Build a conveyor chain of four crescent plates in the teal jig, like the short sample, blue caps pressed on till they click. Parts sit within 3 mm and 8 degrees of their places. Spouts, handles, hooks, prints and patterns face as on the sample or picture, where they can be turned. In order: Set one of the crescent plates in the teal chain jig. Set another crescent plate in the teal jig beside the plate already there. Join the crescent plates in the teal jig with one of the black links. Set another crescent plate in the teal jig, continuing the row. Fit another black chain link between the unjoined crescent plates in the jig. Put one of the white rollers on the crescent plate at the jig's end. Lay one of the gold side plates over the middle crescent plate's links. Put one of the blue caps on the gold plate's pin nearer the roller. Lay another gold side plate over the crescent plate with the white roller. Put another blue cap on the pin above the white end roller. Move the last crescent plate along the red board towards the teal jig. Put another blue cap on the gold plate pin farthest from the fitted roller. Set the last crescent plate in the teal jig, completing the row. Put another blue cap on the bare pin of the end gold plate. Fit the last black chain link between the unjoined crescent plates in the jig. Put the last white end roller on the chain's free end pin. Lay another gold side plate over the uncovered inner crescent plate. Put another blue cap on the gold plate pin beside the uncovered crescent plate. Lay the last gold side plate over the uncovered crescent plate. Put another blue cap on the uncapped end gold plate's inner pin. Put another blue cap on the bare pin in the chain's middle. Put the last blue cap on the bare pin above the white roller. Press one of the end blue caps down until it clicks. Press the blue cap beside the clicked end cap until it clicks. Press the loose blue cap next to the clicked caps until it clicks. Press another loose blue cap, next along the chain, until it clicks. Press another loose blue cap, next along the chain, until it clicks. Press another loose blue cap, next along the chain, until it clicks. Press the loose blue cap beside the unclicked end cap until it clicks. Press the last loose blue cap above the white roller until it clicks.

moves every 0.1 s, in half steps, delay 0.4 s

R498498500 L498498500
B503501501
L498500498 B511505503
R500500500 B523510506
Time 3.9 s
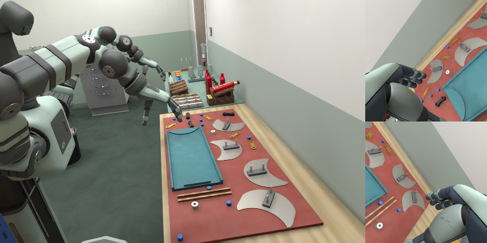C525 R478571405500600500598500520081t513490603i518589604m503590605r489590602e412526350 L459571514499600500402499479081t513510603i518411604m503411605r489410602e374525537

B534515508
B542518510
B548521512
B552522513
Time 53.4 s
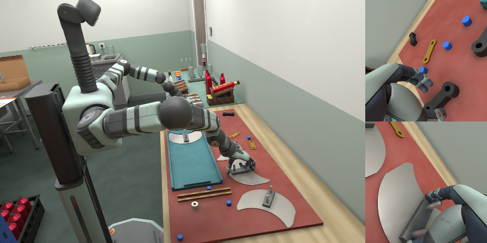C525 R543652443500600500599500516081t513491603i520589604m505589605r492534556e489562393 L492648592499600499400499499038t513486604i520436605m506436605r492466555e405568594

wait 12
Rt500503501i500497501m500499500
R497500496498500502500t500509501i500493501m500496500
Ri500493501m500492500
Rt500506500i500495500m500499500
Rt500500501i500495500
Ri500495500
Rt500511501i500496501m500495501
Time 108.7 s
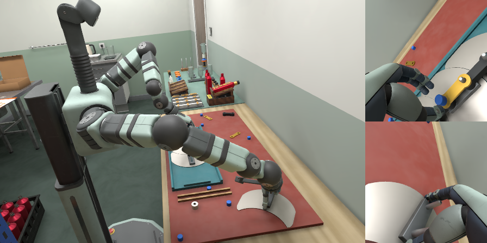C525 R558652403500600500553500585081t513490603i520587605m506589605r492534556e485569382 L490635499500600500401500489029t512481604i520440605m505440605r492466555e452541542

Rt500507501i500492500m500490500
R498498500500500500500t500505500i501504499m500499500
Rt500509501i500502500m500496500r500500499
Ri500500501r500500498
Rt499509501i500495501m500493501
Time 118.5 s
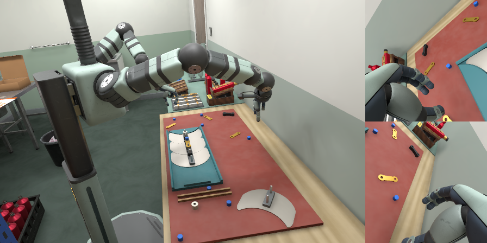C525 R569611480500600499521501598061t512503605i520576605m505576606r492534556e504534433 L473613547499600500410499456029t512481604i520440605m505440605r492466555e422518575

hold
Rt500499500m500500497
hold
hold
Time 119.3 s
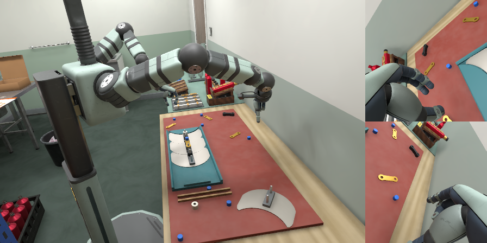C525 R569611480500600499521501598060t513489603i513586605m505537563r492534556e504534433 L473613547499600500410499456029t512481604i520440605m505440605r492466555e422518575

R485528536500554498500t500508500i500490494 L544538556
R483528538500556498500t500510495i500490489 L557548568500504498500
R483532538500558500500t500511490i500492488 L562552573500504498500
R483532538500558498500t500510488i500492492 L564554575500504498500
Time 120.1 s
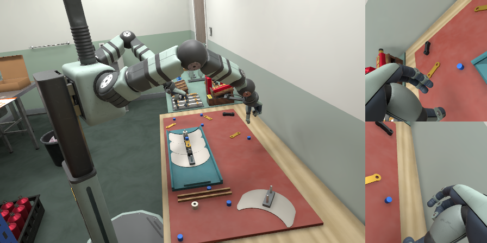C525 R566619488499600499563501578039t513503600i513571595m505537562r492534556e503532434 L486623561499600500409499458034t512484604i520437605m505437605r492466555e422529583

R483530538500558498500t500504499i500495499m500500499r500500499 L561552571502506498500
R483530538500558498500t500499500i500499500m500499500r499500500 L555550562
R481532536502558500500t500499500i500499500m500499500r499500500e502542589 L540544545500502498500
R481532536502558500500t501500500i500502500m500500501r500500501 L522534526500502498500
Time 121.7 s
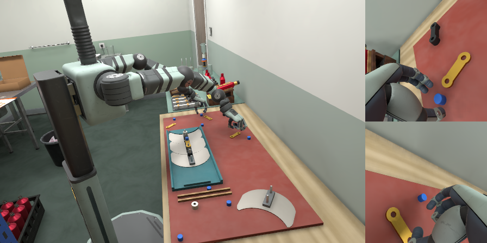C525 R556646516500600498578499438022t513516590i514563591m505536563r492534555e493564496 L513649592499600499407499464034t512484604i520437605m505437605r492466555e432559581

R493504495498514500500
hold
hold
hold
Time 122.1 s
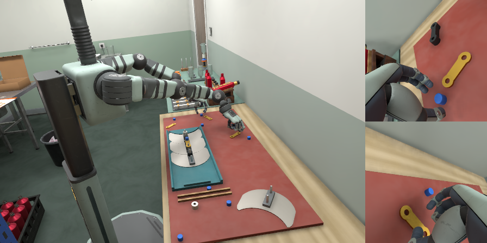C525 R556649521501600500568499427022t513516590i514563591m505536563r492534555e483579503 L513649592500600499407499464034t512484604i520437605m505437605r492466555e432559581

hold
hold
hold
R494496491 L499498496
R494496489
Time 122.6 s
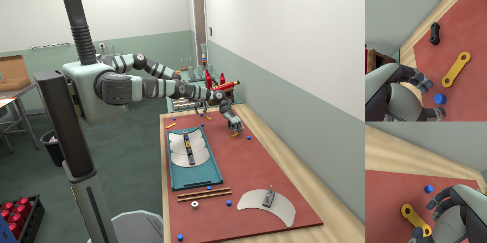C525 R555650521501600499563499423022t513516590i514563591m505536563r492534555e483579503 L513649592500600499407499464034t512484604i520437605m505437605r492466555e432559581

hold
hold
hold
hold
Re504488501
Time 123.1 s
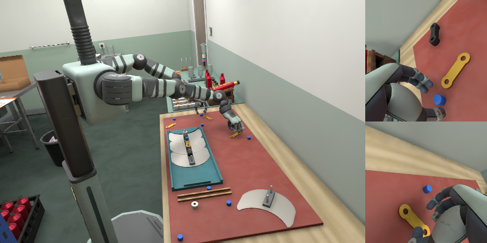C525 R555650520501600499563499423022t513516590i514563591m505536563r492534555e483579503 L514649591500600499407499464034t512484604i520437605m505437605r492466555e432559580

Re503478505
R497502496t500502500i500498500e502488502
R497518495t500504500i500495500
R496528493t501505500
R495526493i501495500
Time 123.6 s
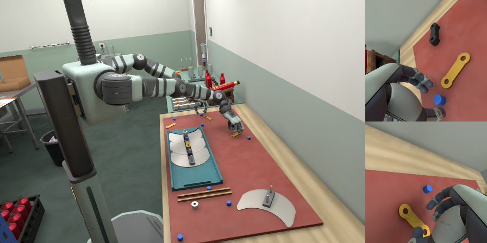C525 R555650520501600499563499423022t513516590i514563591m505536563r492534555e483578503 L514649591500600499407499464034t512484604i520437605m505437605r492466555e432559580

R495516495500500500500i501495500
Rt500502500
Rt500502500i500496500
Rt500503500i500496500
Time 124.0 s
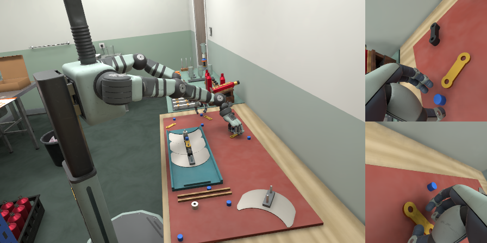C525 R555654519501600499563499422016t514519590i514558591m505536563r492534555e483578503 L514649591500600499407499464034t512484604i520437605m505437605r492466555e432559580

Rt500504500i500496501
Rt500504500i500496501 L498498498
Rt500499500i500498500
R495500497t500501499i500498499m500500499
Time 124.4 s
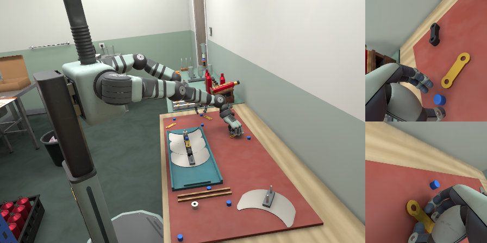C525 R555656519501600499563498422010t514522590i515554591m505536563r492534555e483581502 L514649591500600499407499464034t512484604i520437605m505437605r492466555e432559580

Rt501503498i501497498m500500497r500500498
hold
Rt500504499i500496499m500500497r500500497
Rm500500497
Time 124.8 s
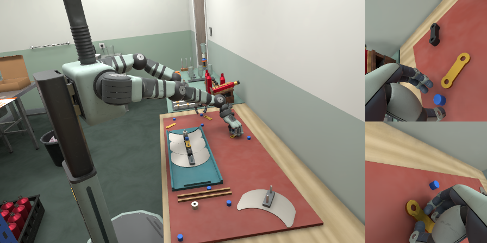C525 R555655519501600499563498422008t514524591i515552592m505536563r492534555e483581502 L513649591500600499407499464034t512484604i520437605m505437605r492466555e432559580

R495492493500498500500r500500498
R484472491500492500500i501496499m500500497r500500498e508434519
R467458490500486500500
R444456495498476500500i501496498m500500498r500500498
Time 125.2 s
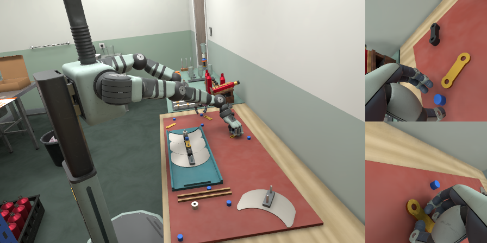C525 R555656519501600499563499423007t515525590i515552591m505537559r492534553e483581502 L513649591500600499407499464034t512484604i520437605m505437605r492466555e432559580

R429466492498470500500e522396485 Le503504495
R419472492498466500500e523416473
R405474493498460500500t501504498i501495498m500501499r500501499e515424473
R392474491500454502500e500424482
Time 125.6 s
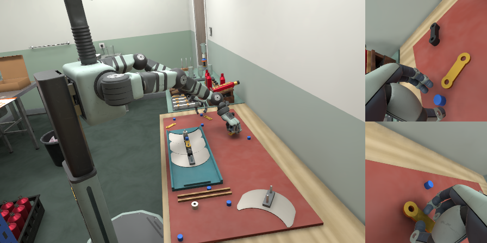C525 R551650519501600499569499427007t514525591i515551592m505537556r492534551e485567504 L514649592499600499407499464034t512484604i520437605m505437605r492466555e432559581

R384474491500452502500
R384476491500454502500
R384478491498454502500
R388478490498454500500
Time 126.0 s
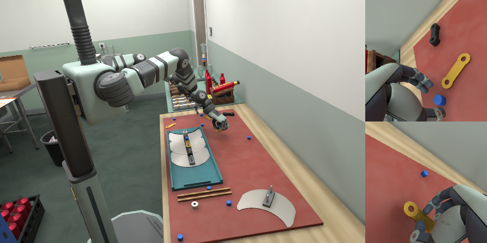C525 R533645518501600499586499449007t515524591i516551592m505537555r492534549e489546499 L514649591500600499407499464034t512484604i520437605m505437605r492466555e432559580

R392478489500454500500
R404480491500460502500
R425484493498470502500
R452490495498482502500
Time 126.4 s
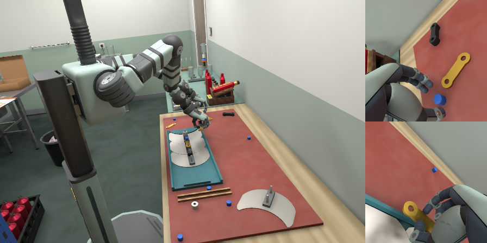C525 R508639517500600499598500481007t515524591i516551592m505538554r492535549e485532499 L513649591500600499407499464034t512484604i520437605m505437605r492466555e432559580

R479496496
hold
hold
hold
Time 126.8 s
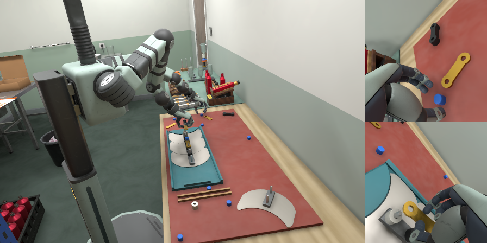C525 R490636516500600499600500507007t515524591i516551592m505538554r492535549e477526503 L513649591500600499407499464034t512484604i520437605m505437605r492466555e432559580

R498498498
hold
R498500502
hold
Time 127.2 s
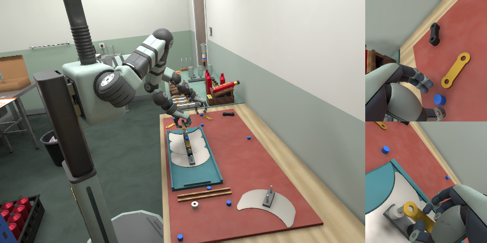C525 R489636516499600499600501509007t515524591i516551592m505538554r492535549e476526503 L514649591499600499407499464034t512484604i520437605m505437605r492466555e432559580

hold
hold
R500504498510500500500
R504510497520502500500
R505514497525502501500
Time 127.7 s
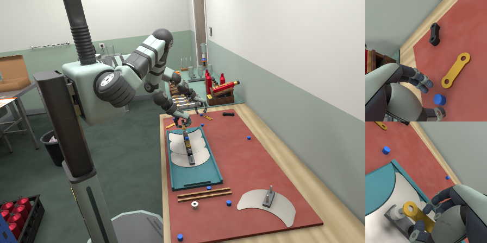C525 R489636516499600499600501509007t515524591i516551592m505538554r492535549e476526504 L513649591500600499407499464034t512484604i520437605m505437605r492466555e432559580

R505512497523500502500
R501514496515500503500
R500512498
R498508500
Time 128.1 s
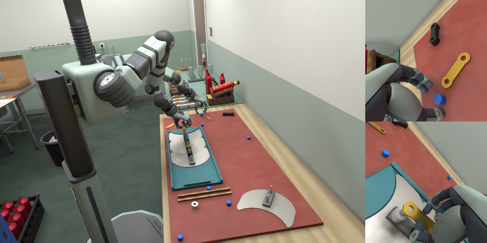C525 R490637517499600508600500508007t515524591i516551592m505538554r492535549e477527503 L513649591500600499407499464034t512484604i520437605m505437605r492466555e432559580

hold
hold
hold
hold
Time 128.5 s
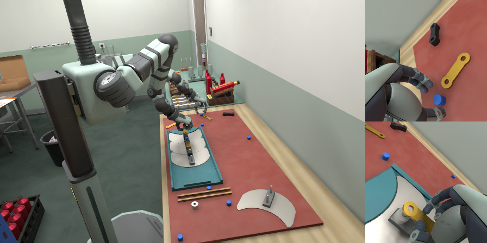C525 R491640516498599517600501508007t515524591i516551592m505538554r492535549e480531503 L514649591500600499407499464034t512484604i520437605m505437605r492466555e432559580

hold
R499498496
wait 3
R498504500
R496510501
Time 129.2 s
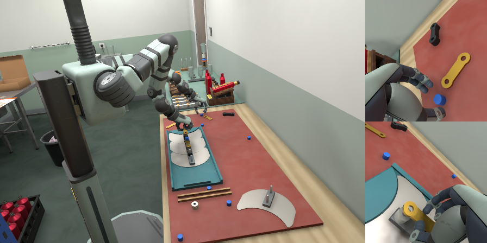C525 R491640517498599517600501508007t515524591i516551592m505538554r492535549e480531503 L513649591500600499407499464034t512484604i520437605m505437605r492466555e432559580

R496514499
R498516498
R500512498
R498508498
hold
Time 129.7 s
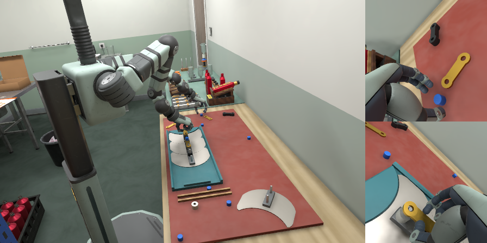C525 R490642517498599517600501508007t515524591i516551592m505538554r492535549e480533503 L513649591500600499407499464034t512484604i520437605m505437605r492466555e432559580

R498500498
hold
hold
Rt500502500i500497499 L498508498500500502500t500496500i500502500m500504500
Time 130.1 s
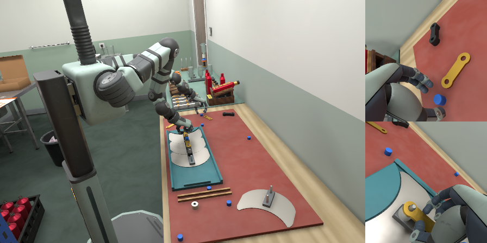C525 R490645517498599517600501508007t515524591i516551592m505538554r492535549e480535504 L514649591500600499407499464034t512484604i520437605m505437605r492466555e432559580

Rt500499500i500499500 L498518498t500493500i500506500m500507500
Ri500501500 L498518498t500490500i500509500m500510500
L498512498t500490500i500511500m500508500
Rt500499500i500502500 Lt500496500i500504500m500506500
Rt499496500i499506500m500499503r500499503 L500500498t500497500i500504500m500504500
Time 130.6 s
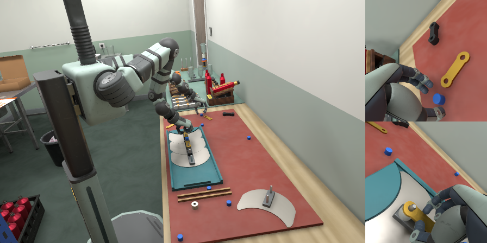C525 R490645517498599517600501508008t515524591i516551592m505538554r492535549e480536505 L513649592499600499407499464033t512484604i520438605m505438605r492466555e433559580

R497498496t499493501i499509500m500500505r500499505 Lt501498499i500501500m500502499
R499494496m500499506 Lt501492497i499504499m500503498r500500499
R504478489498502500500t500498500i499504500r500500504 Lt501489496i499505498m500504497r500500497
R512464477498504500500t500500499m500500503 L497494496
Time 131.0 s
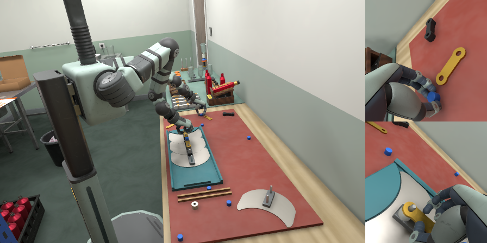C525 R491645517498599517600501508009t515523591i516552592m505538554r492535549e480536504 L513653591498600499407498464013t512474604i520448605m505448606r492466555e433562579

R527466452498508500500e530466455 L494478489502502500500t501490497i499506498m499505498
R540476427496512501500e547474440 L489460476502506500500r500500498
R550486413494514501500 L479456445500512500500t501490497r500500498e485458519
R553492410494514501500 L469462418500518500500r500500498e481454518
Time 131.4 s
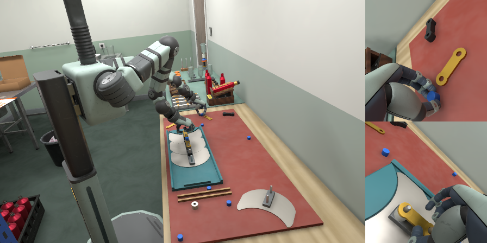C525 R491642515498599516600501507019t514517591i514561592m505536561r492534554e481534503 L514653591499600499407498464010t513472603i520449605m506449604r492466553e433562579

R553496410496514501500 L465472405500522500500r500500498e491458506
R553494408496514501500 L462476400500522500500r500500498e496462499
R551496408494514501500 L461480398498520500500
R553496410494514501500 L462480400498522500500
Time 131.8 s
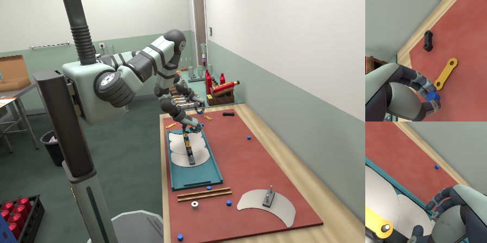C525 R500637500498599513600502498019t514517590i514561592m505537562r492534555e488527492 L511646584499600500405499470010t513472604i520449605m505450604r492466551e431555582

R553494410494514499500 L461480398500522500500r500499499
R553494408494514499500 L461478398500522500500
R553494408496514499500 L460478400500522500500
R551494408496514499500e493496391 L462480402500522500500
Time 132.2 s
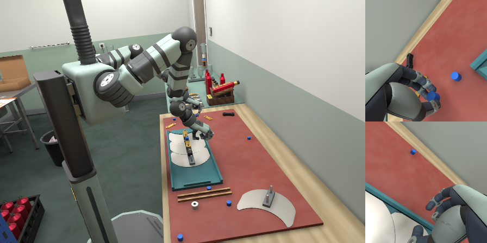C525 R511637480498599510599504488019t514517590i514561592m505537562r492534555e498525471 L503641563499600500401499485010t512472604i520449605m505450604r492466549e430546582

R551492410494514499500e485498407 L463482405500520500500i499506498r500499499
R551492410494514501500 L464482413498518500500
R551492410494514499500 L472484432498514500500
R550494413494514499500 L481490455500510500500
